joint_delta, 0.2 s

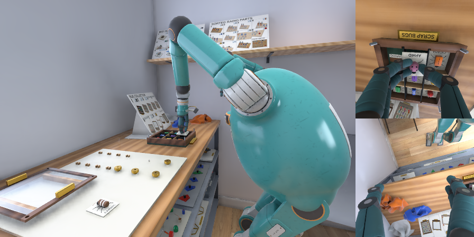R joints 143 116 -83 129 125 -110 -42, 291 -358 245, 0 0 -100, 0 100 0, 126, tips 0 -75 146, 12 74 147, -12 74 147. L joints 159 33 -133 112 -47 34 172, 429 -1 65, 10 -10 -99, -19 97 -12, 11, tips 0 16 145, 12 -13 146, -12 -13 146. Torso joints 413. Base. Camera -43 822 299, 51 -84 -17, -86 -52 -3

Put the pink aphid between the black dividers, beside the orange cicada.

L498497498500498495502489t500495498i500504499m500504499 B500500500
